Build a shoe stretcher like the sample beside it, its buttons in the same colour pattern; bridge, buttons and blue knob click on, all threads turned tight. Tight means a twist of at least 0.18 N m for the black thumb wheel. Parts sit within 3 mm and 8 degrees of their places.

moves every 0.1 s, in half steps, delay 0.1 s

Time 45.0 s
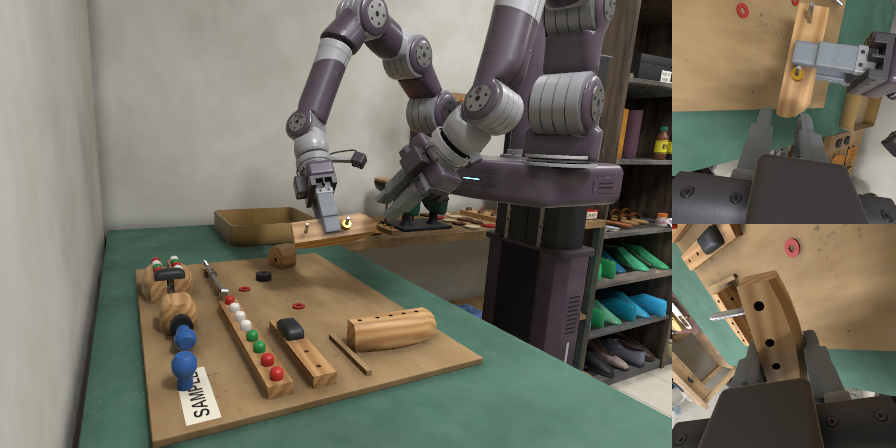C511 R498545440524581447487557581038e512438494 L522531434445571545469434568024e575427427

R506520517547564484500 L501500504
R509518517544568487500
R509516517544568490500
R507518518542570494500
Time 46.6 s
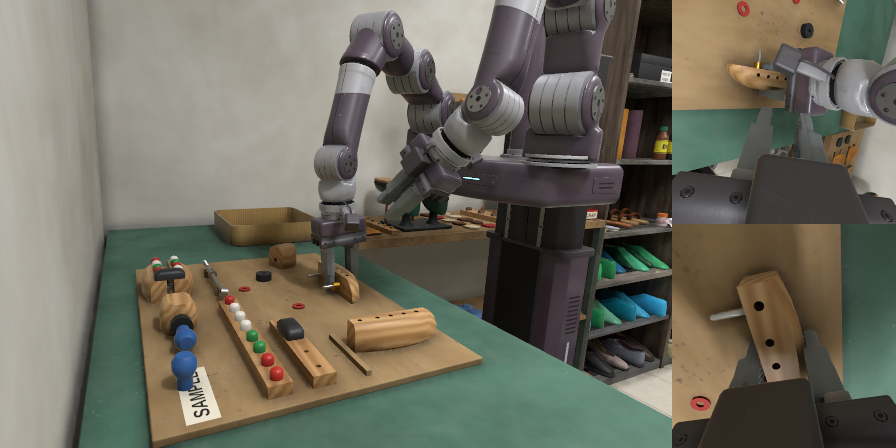C511 R504571452507600503590492543038e518452476 L522531434446571545469434568024e575427427

hold
hold
R501498501
R501494501
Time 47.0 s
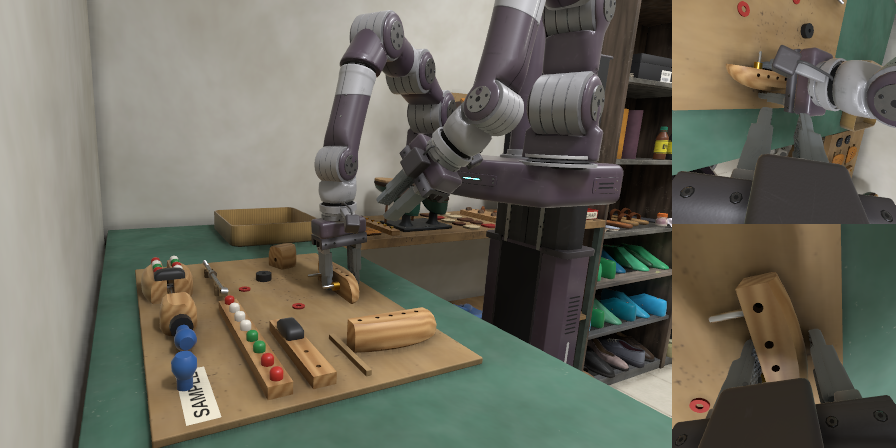C511 R504571452507600504590492543048e518452476 L522531434446571545469434568024e575427427

R500482503
R497466503 L499500501499500499500
R486438500499500501500 L489508500493502496500
R470418496496500504474 L476522499486506492512
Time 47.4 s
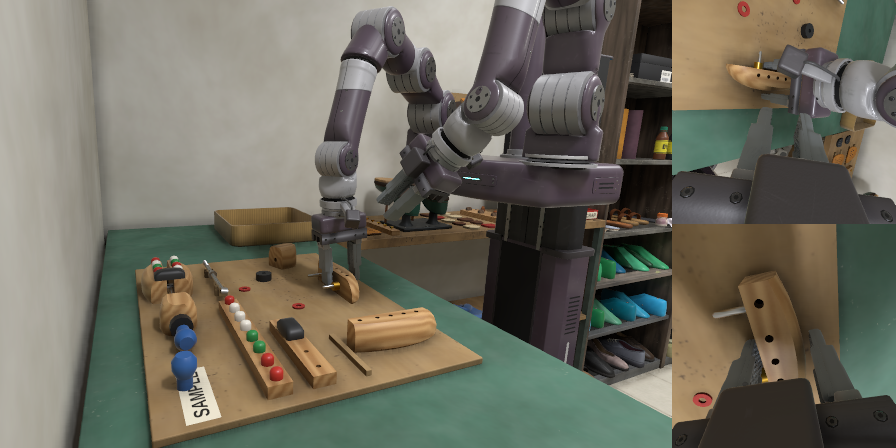C511 R504569452507600504590492543048e519449477 L522531434446571545469434568024e575427427

R442424493497500506500 L455542494476510485500
R417442490497500506500 L435558492467514476500
R397466488497500508500 L422568490463516472500
R390488486496500510500 L418572489460518469500
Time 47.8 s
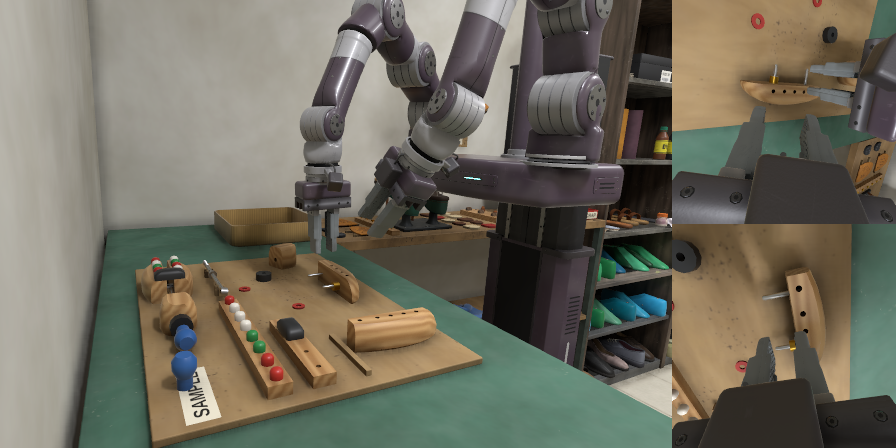C511 R495554450503600502590496544022e518441483 L515538433455581538468446578036e565430428

R388496488496500510500 L419570488460520469500
R392500489496500507500 L421566489465520470500
R391504488496500510500 L425568490466520469500
R394512488496500510500 L432568489467518470500
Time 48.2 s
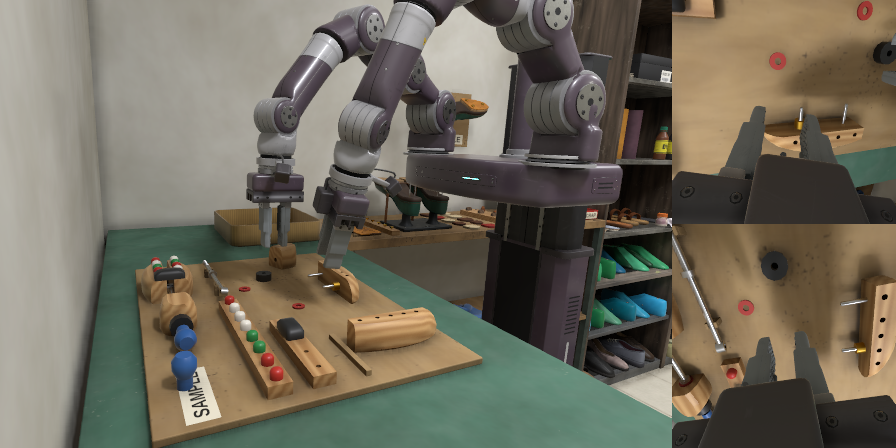C511 R469551447498600499590503543022e509449485 L496555430483597517473479594036e541439431

R407532489496500510500 L455556489474512480500
R422554490496500510500 L477542492484508490500
R453556493 L493520496493502496500
R482542496497500506500 L501504499
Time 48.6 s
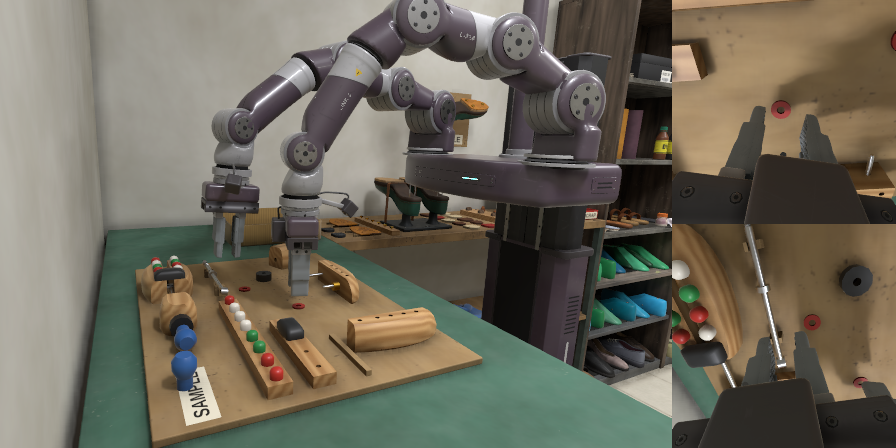C511 R448558445492600496590509543022e500467486 L485567428500600501481499598036e529455436

R497524497
hold
hold
hold
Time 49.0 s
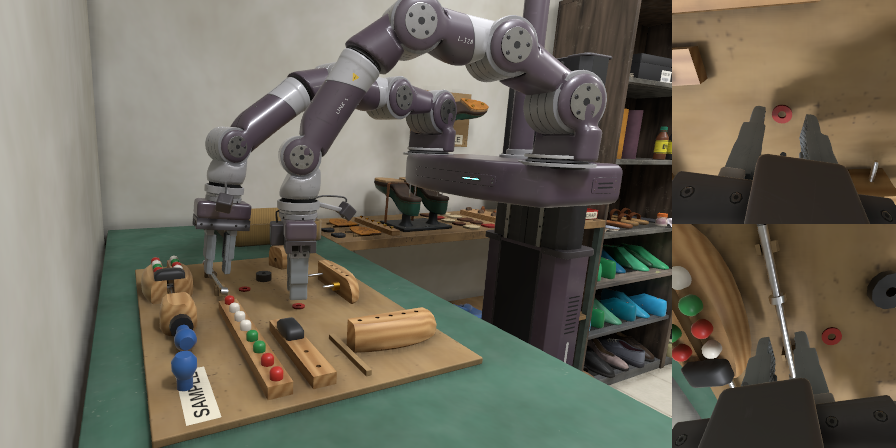C511 R446564444490599495590511543022e499474486 L485568428500600500481500598036e529456436

hold
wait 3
R503520500 L501520501
R503540500 L500538500
R501536501 L500532500
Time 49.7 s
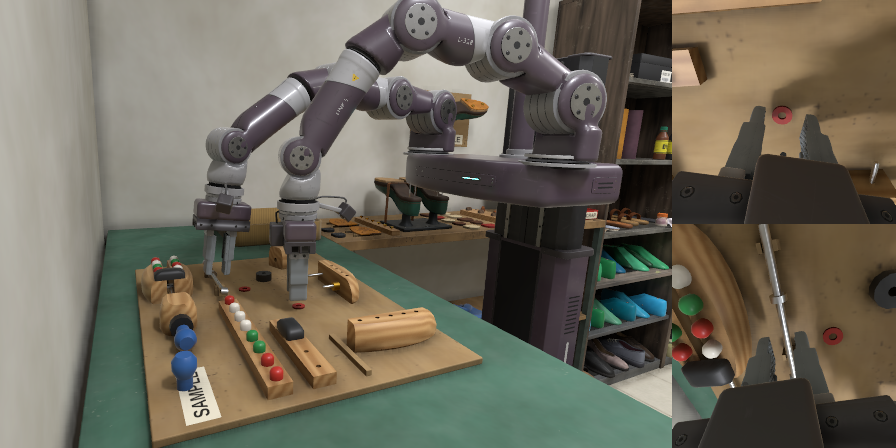C511 R446564444489599495589512543022e499475485 L485568428500600500481500598036e528458436

R500514500499500501478 L501512499500500500464
L503502500
hold
hold
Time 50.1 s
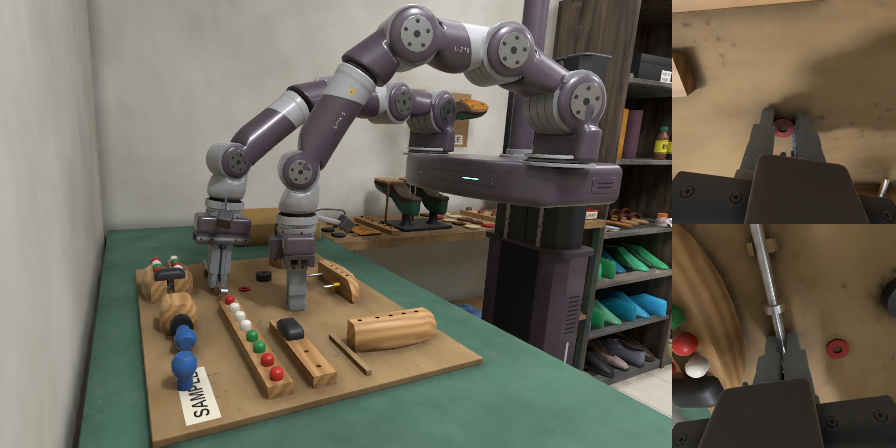C511 R445570444489599495589512543007e499480485 L485574428500600500481500598021e527461436

L503500500
R501490501 L503494500
R506476503 L506480500501500501500
R520440511 L516446499511494511500
R535412530 L531414497526486520500
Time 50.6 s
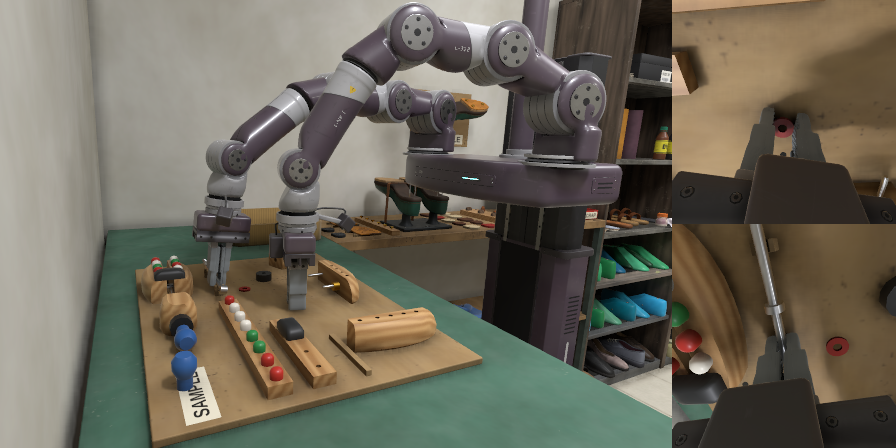C511 R445568444489599495589512543007e499477485 L485572427500600500481500598021e528460436

R541420566 L549400496540480528500
R538450600 L559402494550476532500
R529474622 L561404496557476534500
R522486623501496499500 L558404501558476532500
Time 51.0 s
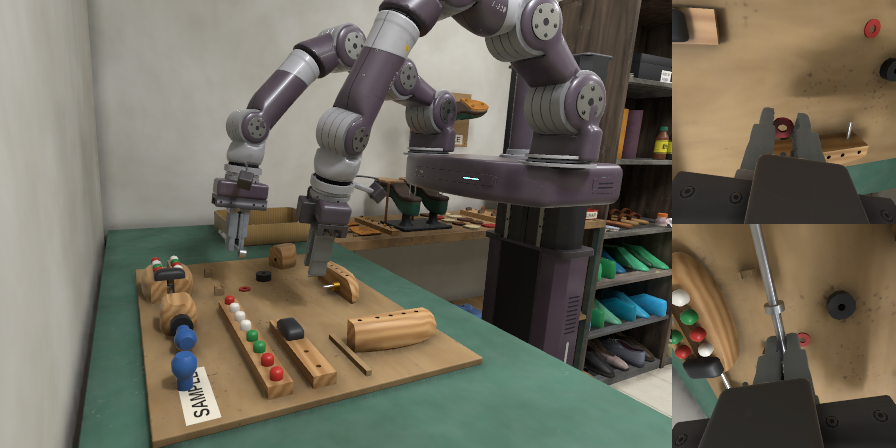C511 R452554456488599494589513543007e501453491 L494554426480595523471471591021e541441427

R517492602500476494500 L558402510552480530500
R516494575497452494500 L559402520544484524500
R516494555494434494500 L562404528528492514500
R519494544493426496500 L562412537513498504500
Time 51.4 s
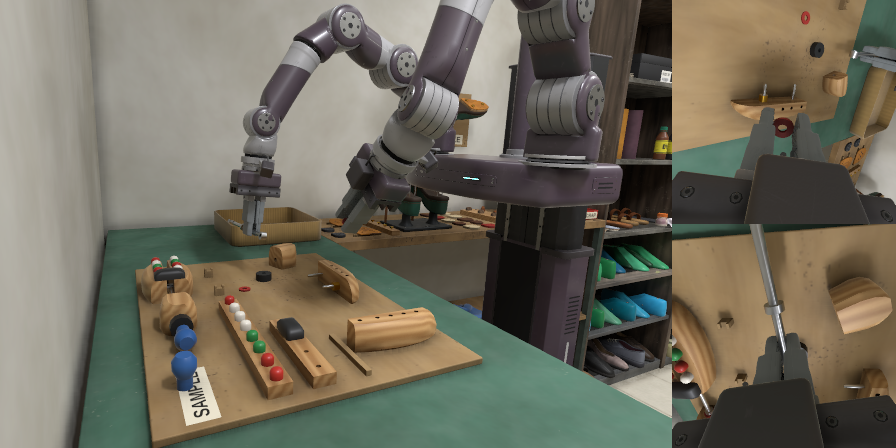C511 R456552477492599491580512558007e500442504 L506534428456575550468435569021e559430419

R524494538489422497500 L560418548
R531492534487422499500 L551428554
R540492523486424500500 L530460547
R544492510484424501500 L509492534
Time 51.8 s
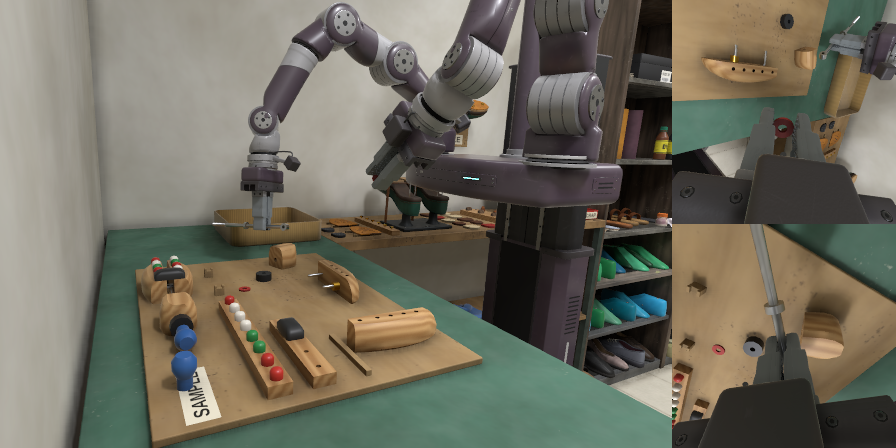C511 R461551485501598482538516591007e499440511 L518517437454571553468431565021e574417429

R545494494482424504500 L499504518
R547494484480426506500 L499502504
R544492479477426509500
R544492476476426510500
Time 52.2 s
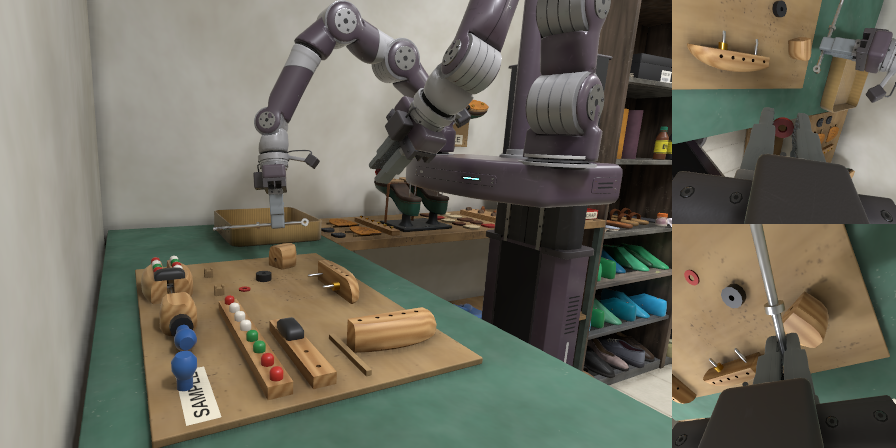C511 R469551485510596474492527596007e500438514 L519516441455571554469431565021e574416431

R544492473475426511500
R542494472472428511500
R540492472470430513500
R538492473469432517500
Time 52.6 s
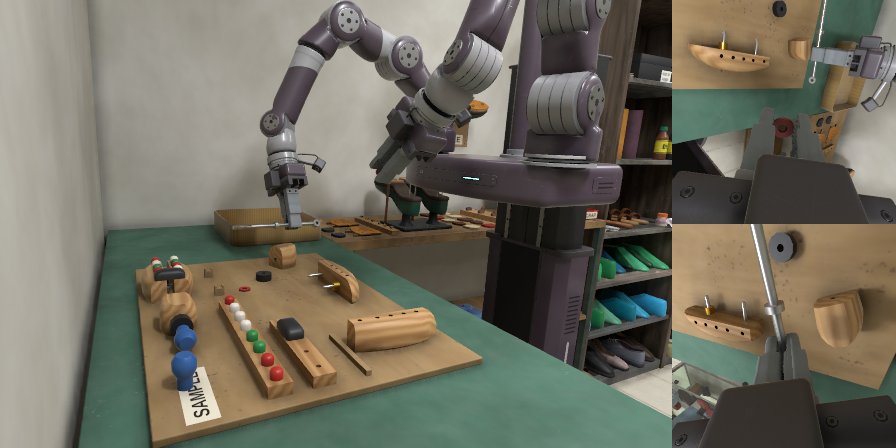C511 R478549479520592466442539572007e501438513 L519516441454571554469431565021e574416431

R540494472468430518500
R541494470465432518500
R541492470463434520500
R540492472462436521500
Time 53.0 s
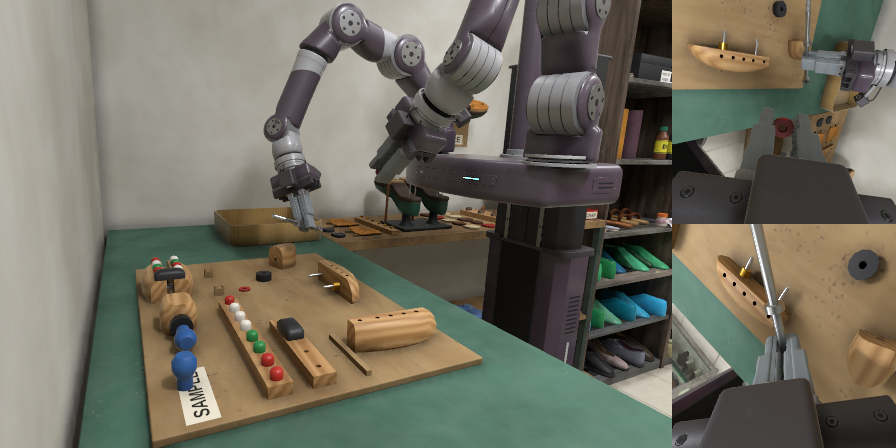C511 R487548472530585457410541518007e502440512 L519516441454571554469431565021e574416431

R541492473460438523500
R541492473459438524500
R537492474459444524500
R535492476460448523500
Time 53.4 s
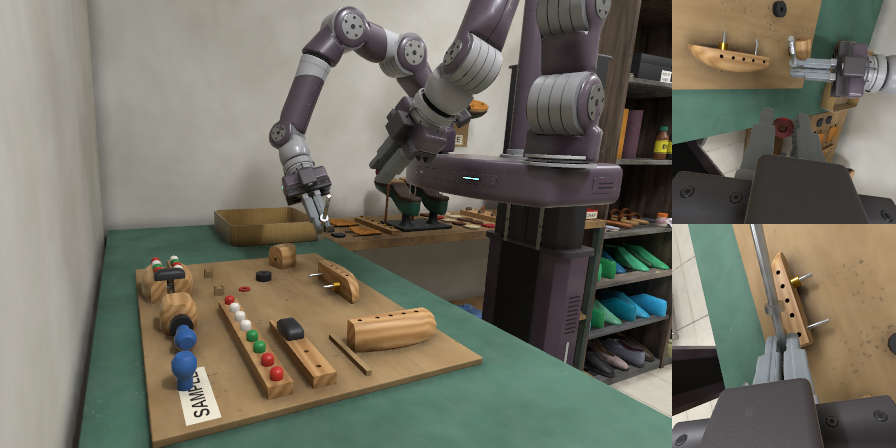C511 R494547467538578450408526471007e503442510 L519516441454571554469431565021e574416431

R527494482469462520500
R517496489479476513500
R510496496489488506500
hold
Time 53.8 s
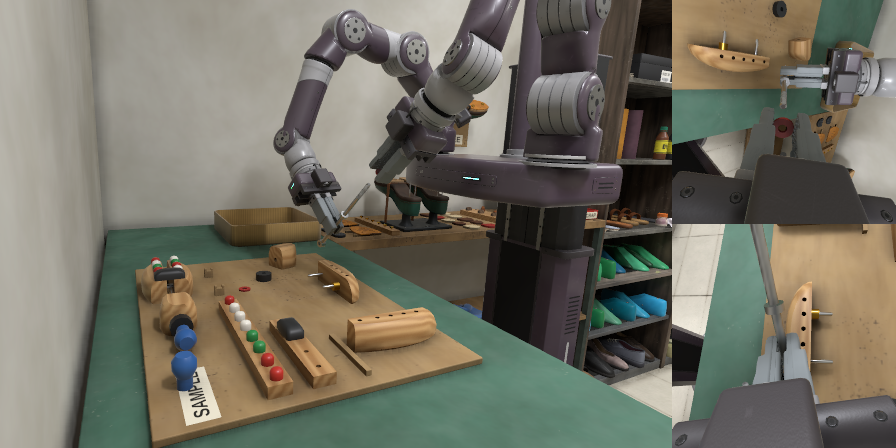C511 R501546462544571445422500438007e504444508 L519516441454571554469431565021e574416431

hold
hold
L497508511
L490520521
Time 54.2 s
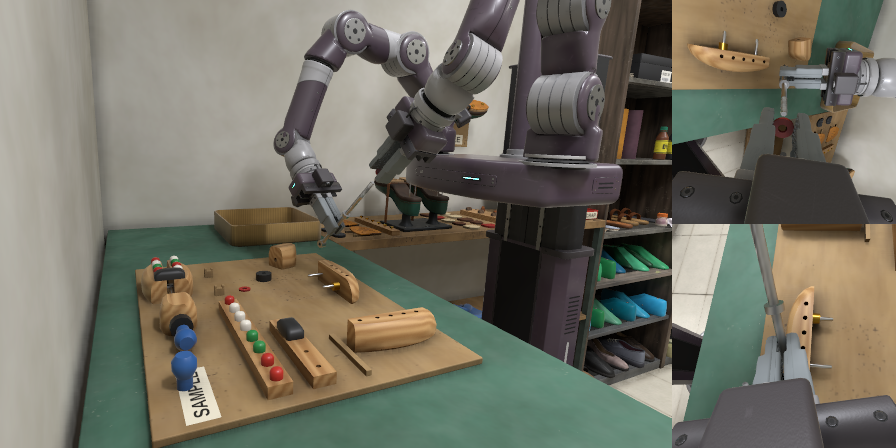C511 R501546462545570444423498436007e504444508 L519517441454571554469431565021e574416431

L487520518499500499500
L486516514
L483522517
L483530523
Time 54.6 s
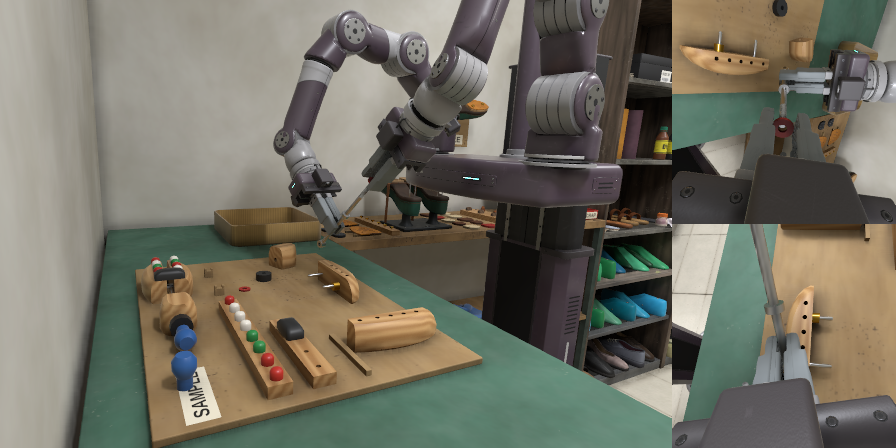C511 R501546462544570445423498436007e504444508 L516520444455572553468431565021e571418431

L486534523
L489530517
L493516513
L494502511
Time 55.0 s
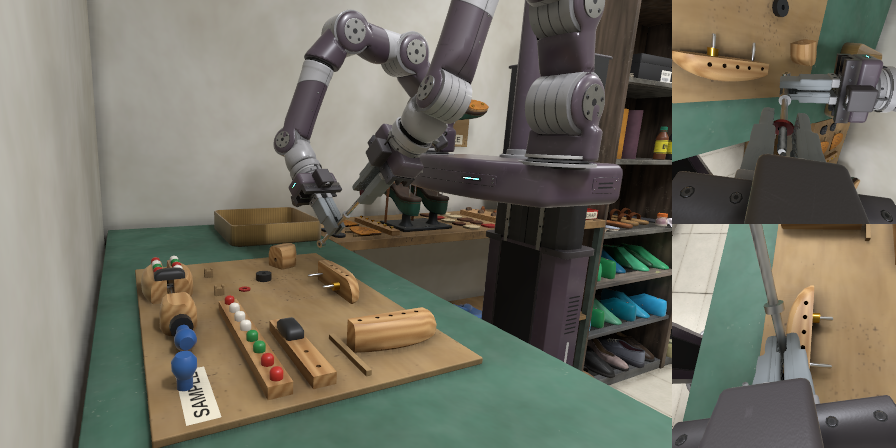C511 R501546462544571445423498436007e504444508 L512527448455572553468431565020e565423431

L496494510
L494492509
L497500506501500501500
L500508503
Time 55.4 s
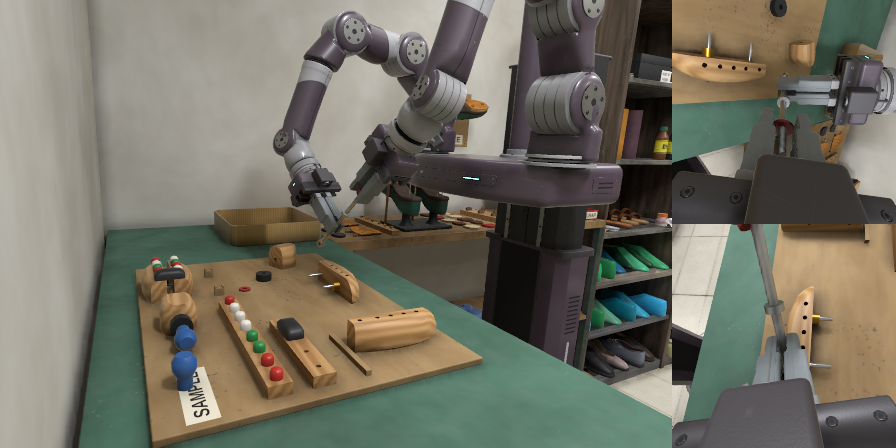C511 R501546462545570444423498436007e503444509 L511527450455572553468432566020e564423432

hold
hold
hold
hold
hold
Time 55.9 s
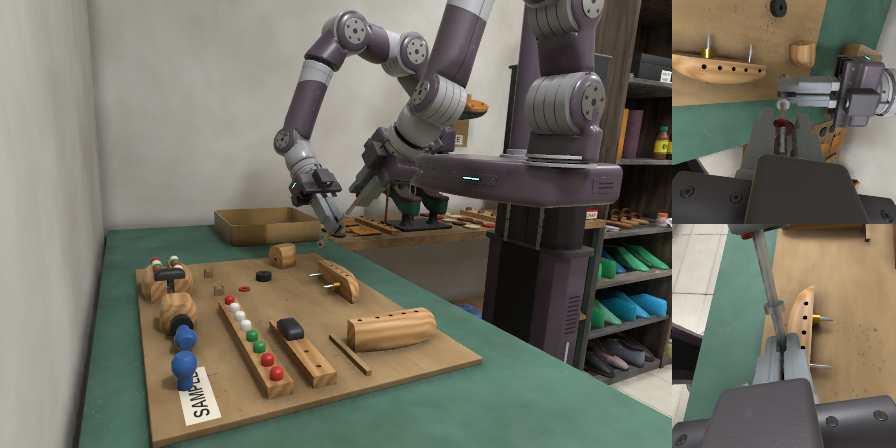C511 R501546462544570445423498436007e504444508 L511528450455571553468431565020e563424432

L494510509
L487522518
L483526523
L486524520500500500511
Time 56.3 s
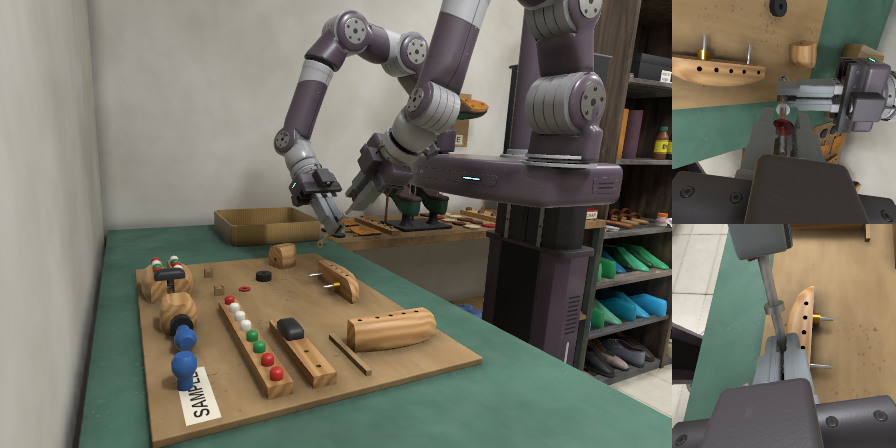C511 R501546462544570445423498436007e504444508 L509532453455571554468431565020e561426432

L493514513
hold
hold
L503496500
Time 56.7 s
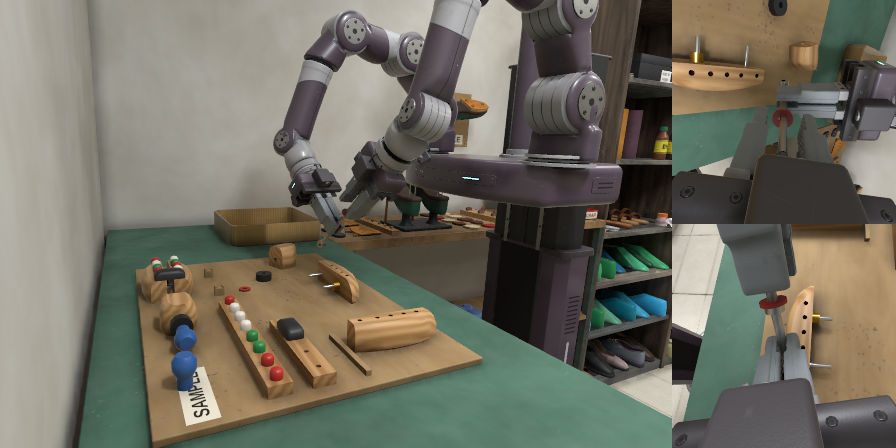C511 R501546462545570444423498436007e504444508 L507534455455572554468431565031e558429433

L507488493
L516476484
L525464474
L532454465
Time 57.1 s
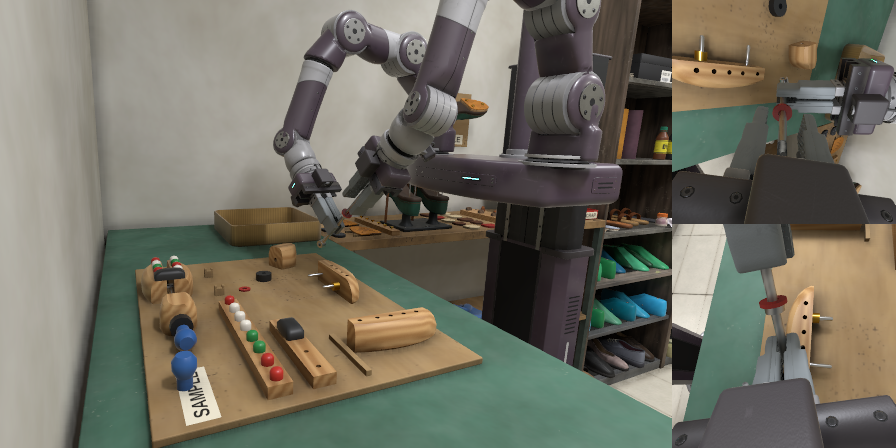C511 R501546462545570444423499436007e504444508 L509531452455571553468431565031e560427433

L539442457
R503498503 L534442457497500497500
R511496508500502500500 L486472469486494489500
R524494521500504500500 L431510485476486479540
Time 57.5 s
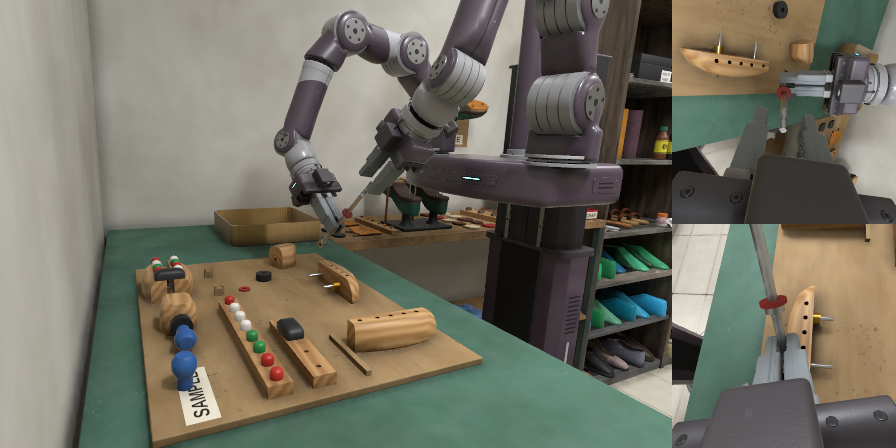C511 R502546462544570444423498436007e504444508 L515520443455573552467433566031e570419431

R541492538501508499500 L400536499466480472540
R554490551500510497500 L393544506462478470540
R561488552500510497500 L400542513460478475510
R560488548500510497500 L411538516465480479500
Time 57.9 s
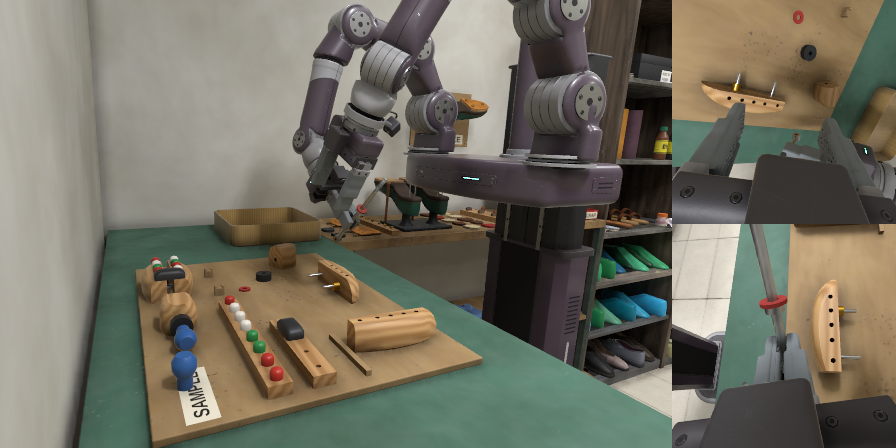C511 R510545470541570442419499442007e507440513 L495528443467591526446459574074e558420437

R558490546500510497500 L421538526465480482500
R555490547500508497500e531486534 L432542540465478482500
R554490545501508499500e548490539 L441544557465478485500e463538543
R545492537501506499500e548494534 L458546579470482487500e466538543
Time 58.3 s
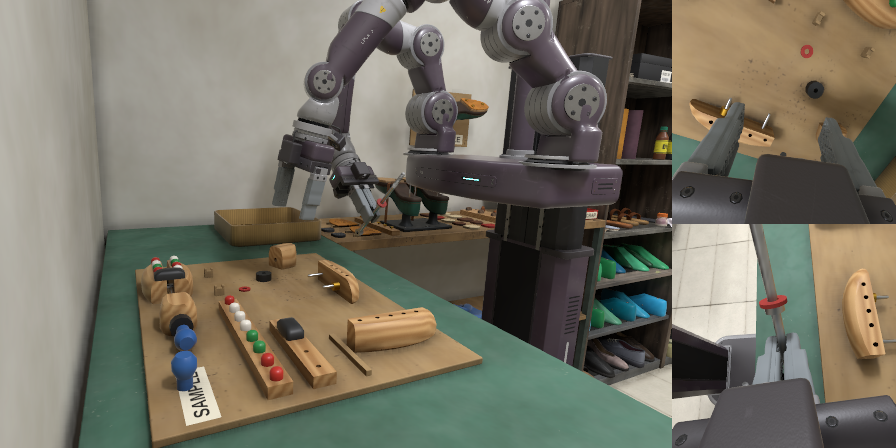C511 R520543478538570439415500447007e513435520 L481536448479598502433484573074e542430448

R534494525500504497500e531498523 L475546602477488492500e458566585
R518496513 L486550613
L493550617
R501498499500500500500 L498546610
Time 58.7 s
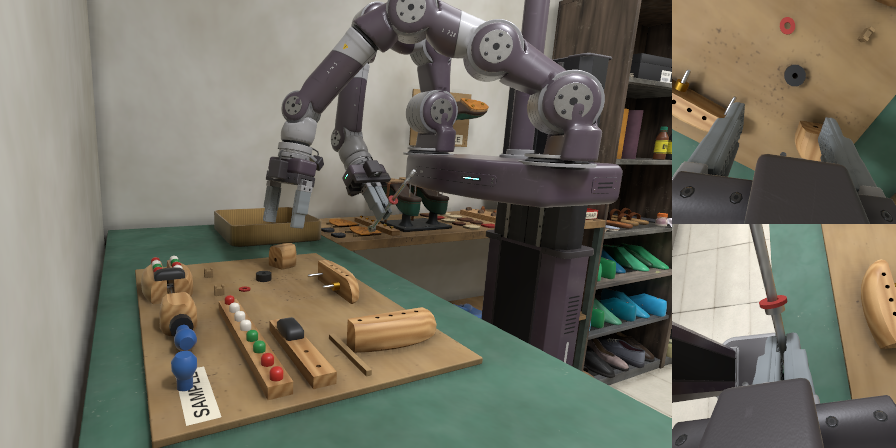C511 R527542485536569438413501451007e520435525 L474546467487598485426500567074e533443465

L502548600
L502542572
L500534540
L500518514
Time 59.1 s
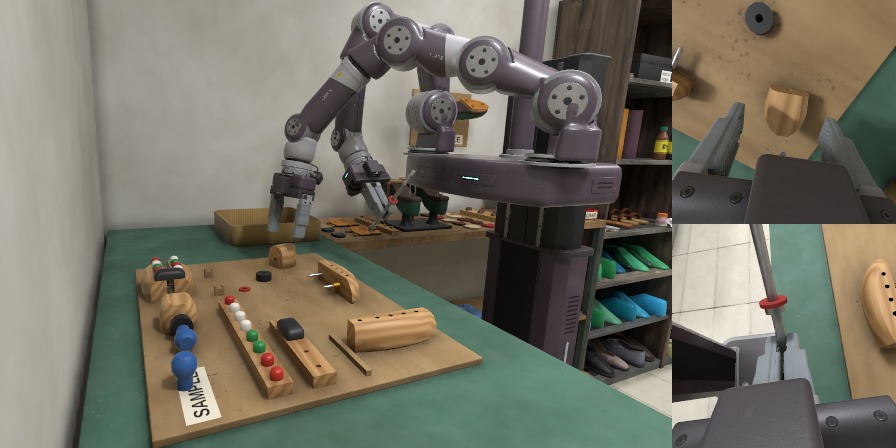C511 R527542485536569438413501451007e520435525 L473557488486598484426501567074e531455478

L503506503
hold
L503498500500500500500
hold
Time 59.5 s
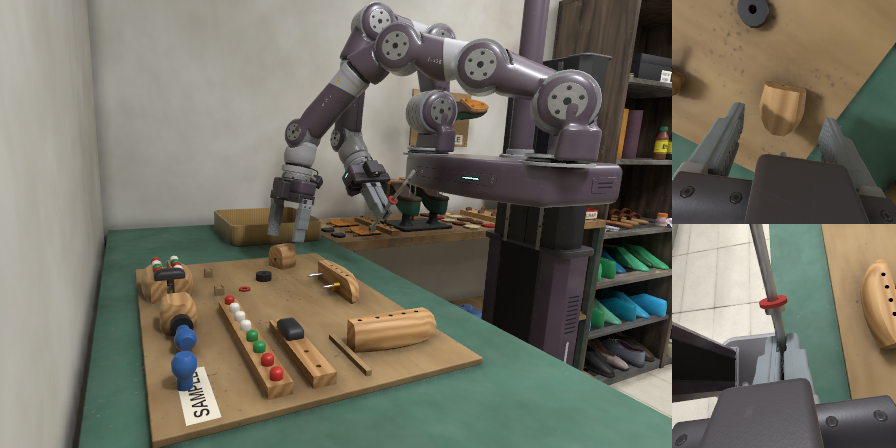C511 R527542484536569438413501451007e520435525 L473558489486598485426500567074e531457479

hold
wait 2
R503498497 L503498497
L504498496
hold
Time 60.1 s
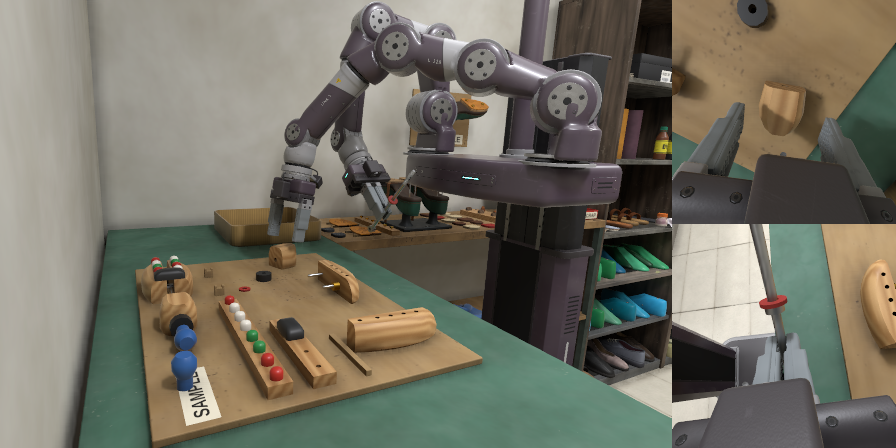C511 R527542484536569438413501451007e520435525 L473558489486598485426500567074e531457479

hold
hold
L501516499
L501534496
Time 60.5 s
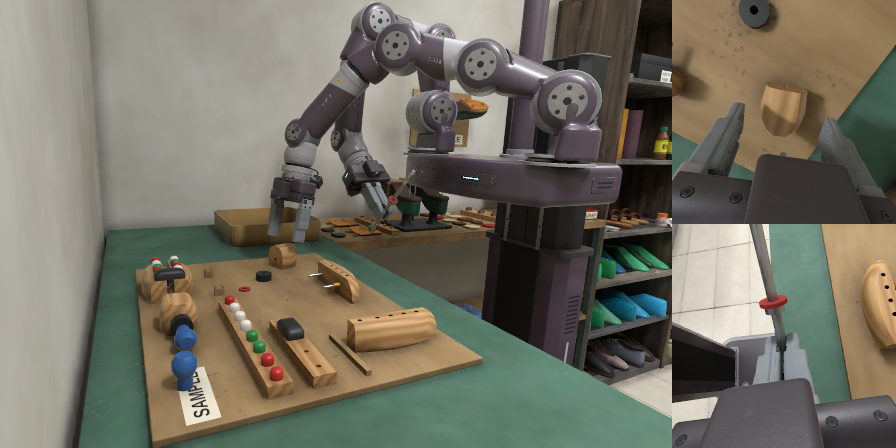C511 R527542484536569438413501451007e520435525 L473559489486598485426500567074e531457478

L500548494
L499552493
L500538494
L501516499501500501460
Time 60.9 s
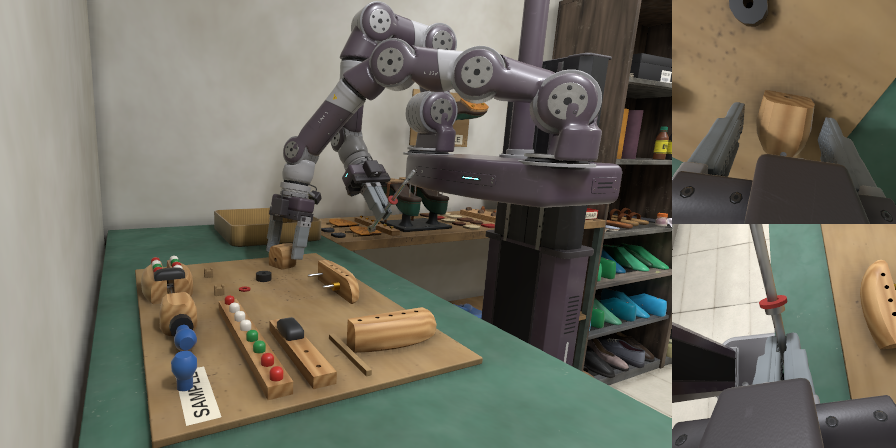C511 R527542484536569438413501451007e520435525 L473569488487598485426501567074e529464479

L503502500501500501460
L503498500500502500460
L503498500500502500490
L503498500500500500490
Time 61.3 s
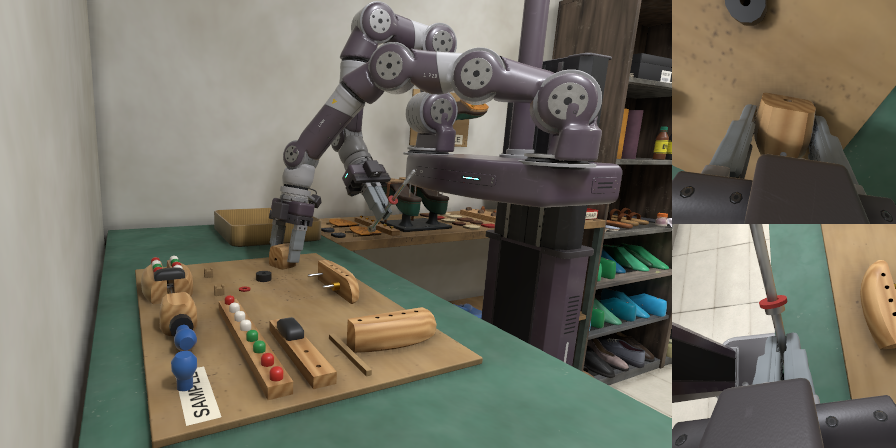C511 R527542484536569438413501451007e520435525 L473570488486598485427500568052e528466479

L501490499500500500490
L503478494
L506452466
L510432434
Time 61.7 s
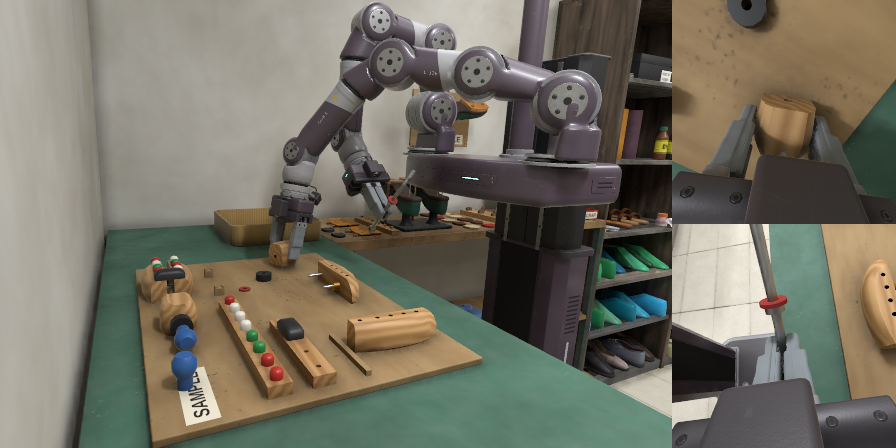C511 R527542484536569438413501451007e520435525 L473567487486598485427500568052e529464478

L511430407
L512442391
L512452385
L514456384497500500500
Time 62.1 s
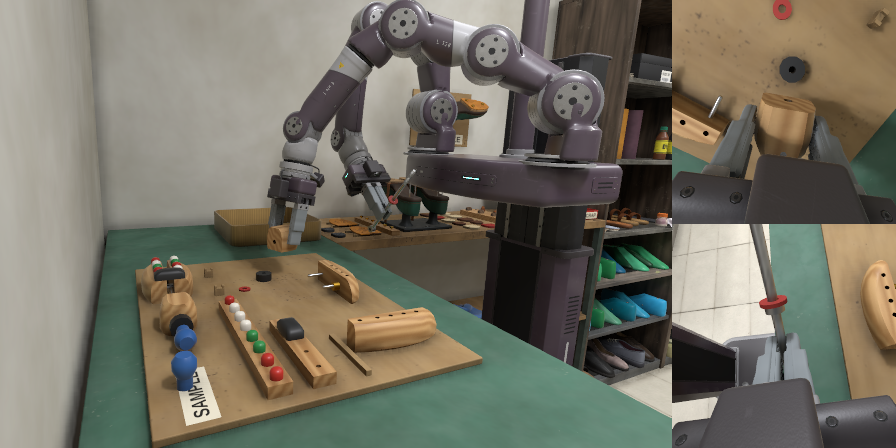C511 R527542484536569438413501451007e520435525 L475555467486598486427499568052e531450467

L519456390496512496500
L527458400493528490500
L538460411491548483500
L548462423489562477500
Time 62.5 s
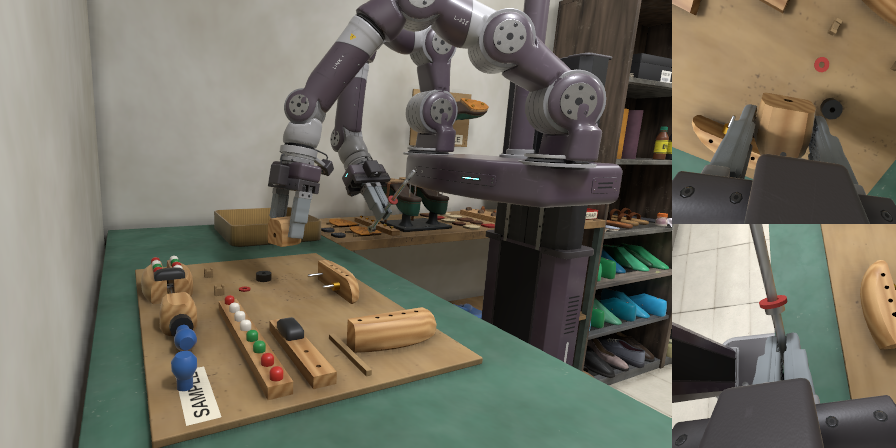C511 R527542484536569438413501451007e520435525 L479546446488598485437504578052e534440454

L559462438490570476500
R500498500501500501500 L571462449491570475500
R489500494501500504500 L580464459493570473500
R470502487503500508500 L583466467496570473500
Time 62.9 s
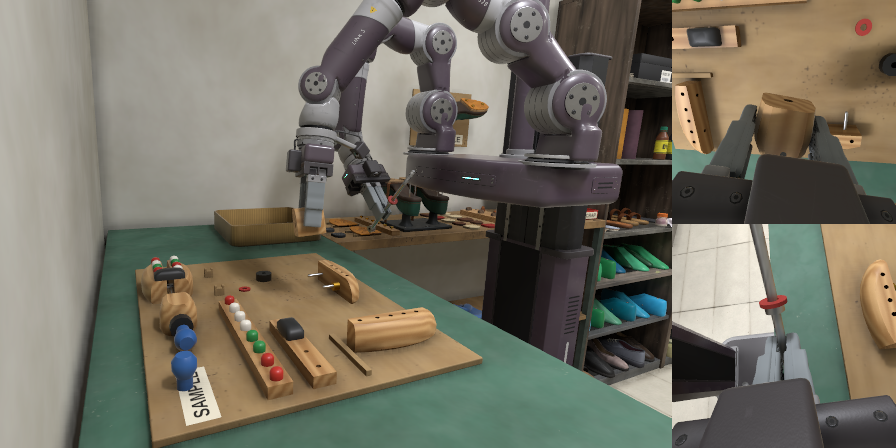C511 R527542484536570438413501451007e520434525 L489539434495598483478515596052e540432447

R446506475509498514500 L585466474497572472500
R426510461513498518500 L588468477500572472500
R421512444514496523500 L589468479501570470500
R426512430514496525500 L589468479503570472500
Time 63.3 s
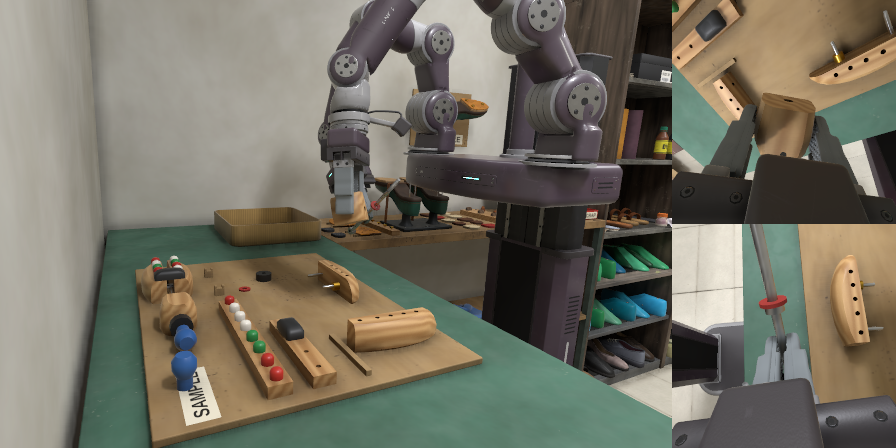C511 R514544478529577444414496449007e519434521 L509532428506598481537515592052e549423445

R442510420513498524500 L589468481504570473500
R457510418513498521500 L583474487506564475500
R474506435511498517500 L555486501504540482500
R487502456506498511500 L523498514501518490500
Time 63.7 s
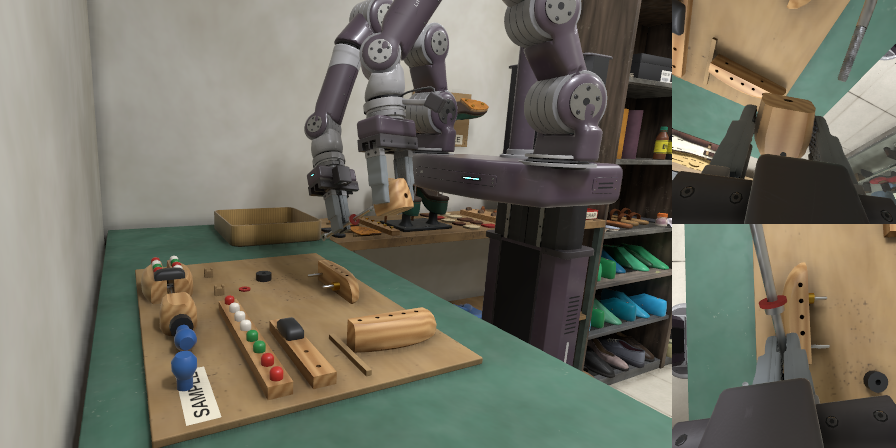C511 R503547461518586453417488445007e519436509 L526526425514597480576502565052e559416444

R494500480 L506502514
R497498494500500503500
hold
hold
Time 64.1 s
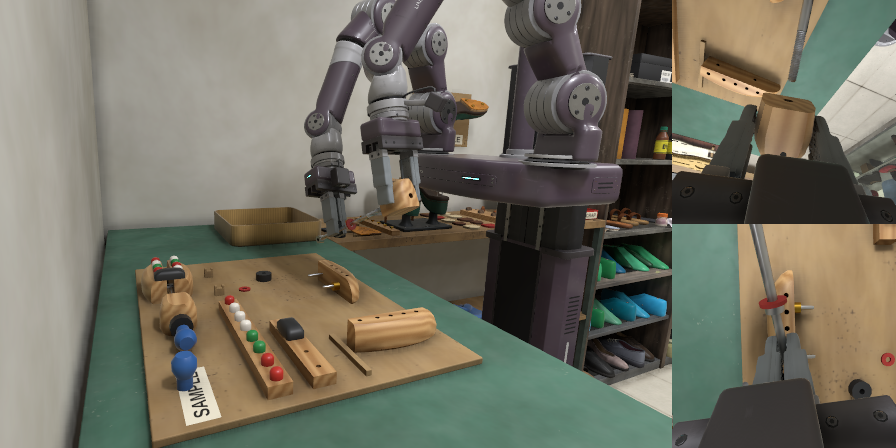C511 R501547457515588455418485445007e520437505 L527527427516597480579500562052e559415445

hold
hold
R500500503 L500498503
hold
hold
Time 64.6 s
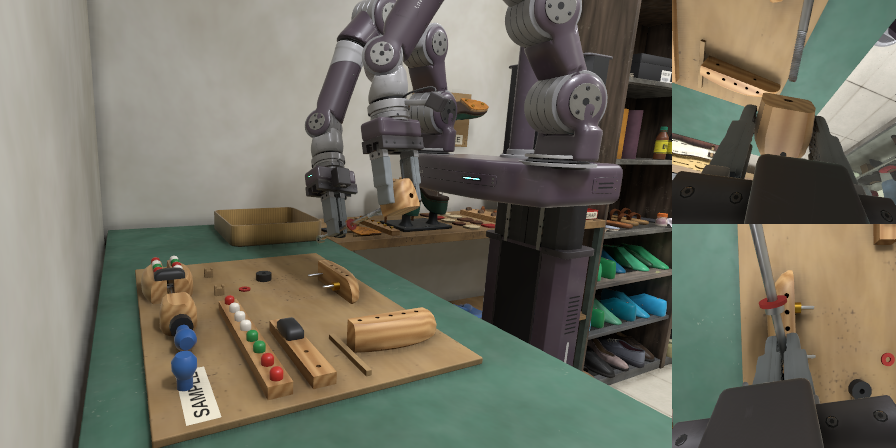C511 R501547457515588455418485445007e520437505 L527527427516597480579500562052e559415445

R503498503
hold
hold
L494502511
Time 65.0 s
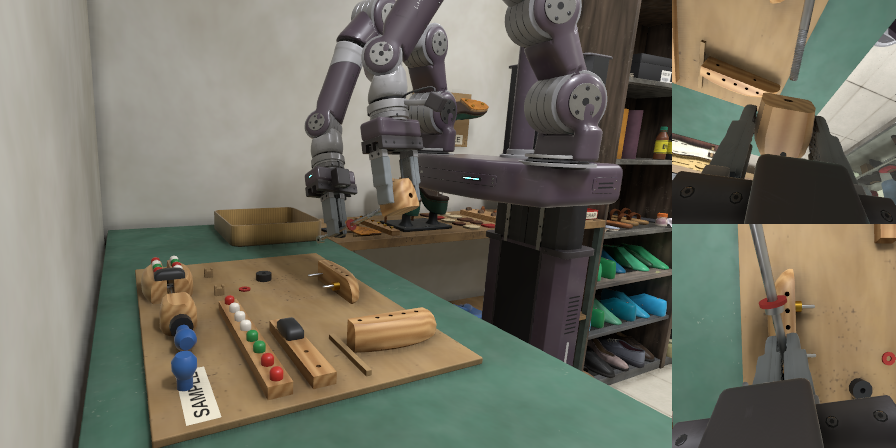C511 R501548457515588455418485445007e520437505 L527527427516597480579500562052e559415445

L487506521500500497500
L489510520
L492512514501500499500
L493508510
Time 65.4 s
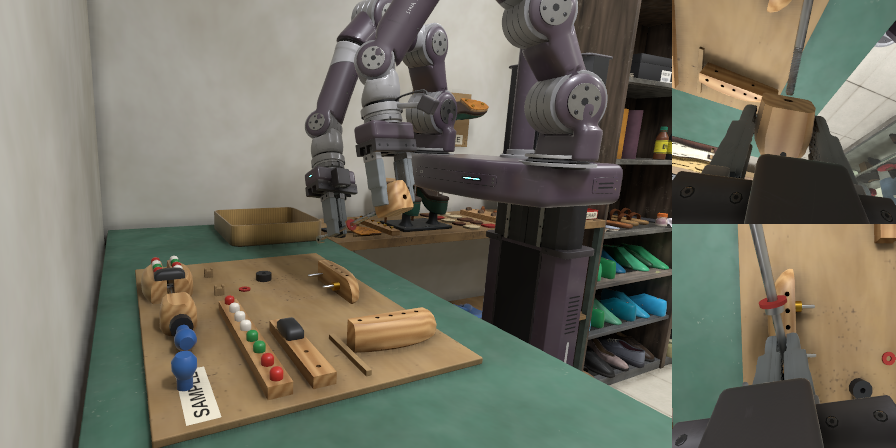C511 R501548457515588455418485445007e520437505 L525528430517596480579499562052e557417446

L496504510
L499500507
hold
hold
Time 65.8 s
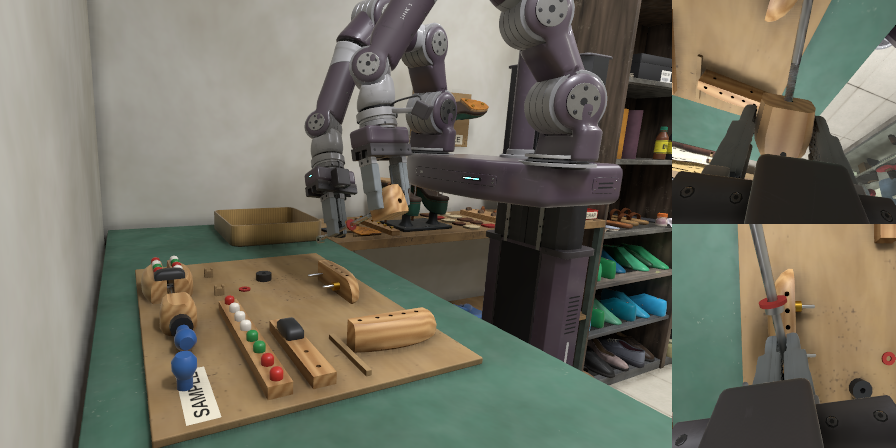C511 R501548457515588455418486445007e520437505 L523530431517596480579499562052e555418447

hold
L493504510
L485512521
L482520527
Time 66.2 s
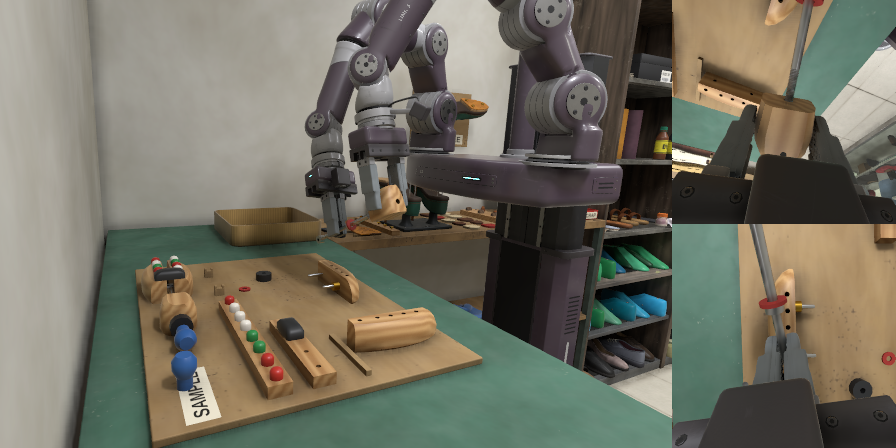C511 R501547457515588455418485445007e520437505 L522530433517596480579499562052e554419447

L485522524
L490510518
L494498511
L497490508
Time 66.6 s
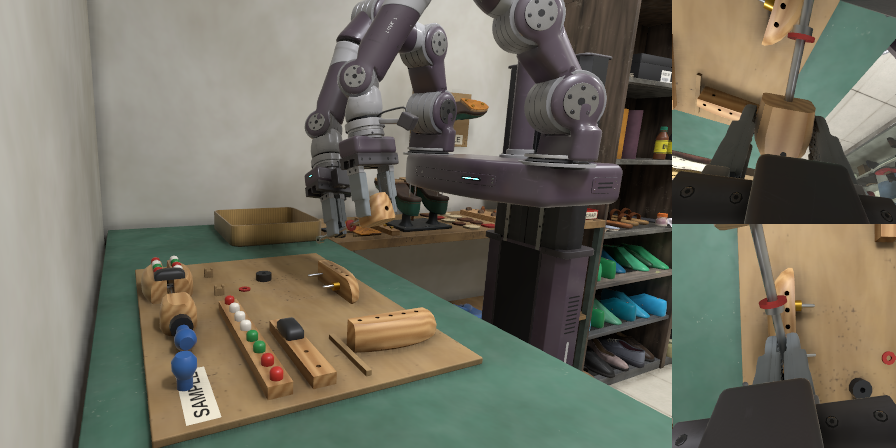C511 R501548457514588455418486445007e520437505 L519534437517596480579499562052e550422450

L496490507
R503498500500500500500 L497498506
L497506506
hold
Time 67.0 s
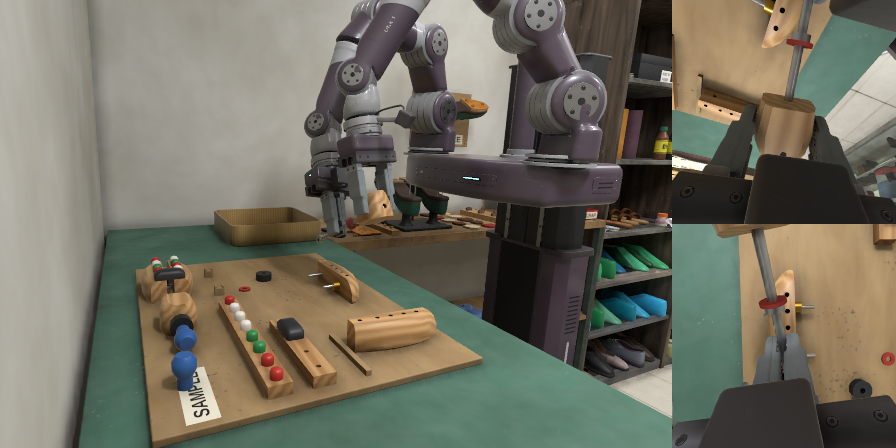C511 R501547457515588454418485445007e520437505 L518533438518596480579499562052e550422450

hold
hold
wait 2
L493506513
L483514526
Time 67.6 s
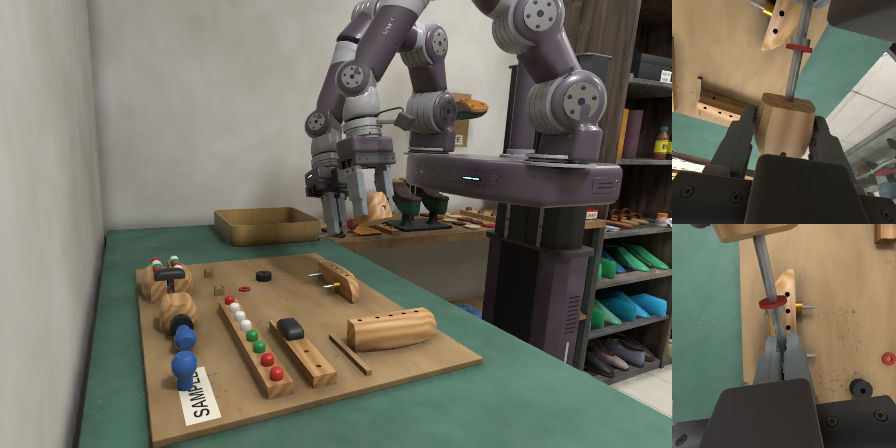C511 R502547457515588455418486445007e520437505 L518534438517596480579499562052e550422450

L477518531
L479518530501500501512
L487510518
hold
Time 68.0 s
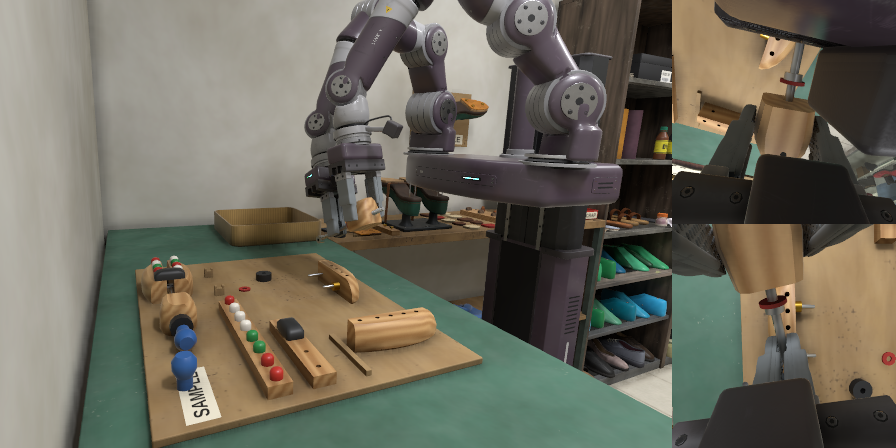C511 R501547457515588455418486445007e520437505 L513538444518596480579498562064e545426454

hold
L503496500
L501482501
L500462500
